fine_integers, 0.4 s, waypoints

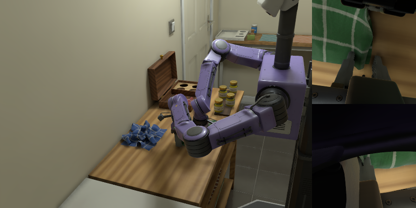R 361 107 814, 1 -6 -100, -6 -100 6, 2. L 460 112 813, -1 -3 -100, 6 100 -3, 36. Base. Camera 77 1286 1642, 35 -82 -45, -93 -36 -7
36084,10668,81367,30757,-878,224,247,46022,11242,81303,-937,-31317,527,3569,0,0,0

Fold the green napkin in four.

36157,10601,81049,30717,-869,190,350,46042,11251,80990,-933,-31229,511,3615,-1,0,2
